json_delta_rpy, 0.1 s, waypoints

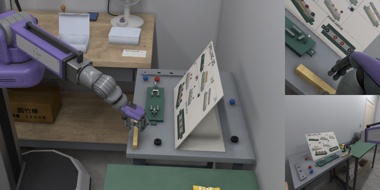R 550 -331 888, 0 0 -100, 100 -8 0, 34, tips 15 24 122, 24 72 123, 6 72 123, -9 31 78, -18 32 70. Base. Camera 510 -1499 1844, 5 82 -57, 100 -5 1

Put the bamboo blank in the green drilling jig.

{"arm": {"position": {"x": -0.3, "y": -0.8, "z": -8.5}, "thumb": {"thumb_x": 0.0, "thumb_y": -0.3, "thumb_z": 0.0}, "index": {"index_x": 0.0, "index_y": 0.1, "index_z": 0.0}, "middle": {"middle_x": 0.1, "middle_y": 0.2, "middle_z": -0.1}, "ring": {"ring_x": -0.2, "ring_y": -0.5, "ring_z": -1.9}, "little": {"little_x": 0.5, "little_y": 0.3, "little_z": -0.7}}}
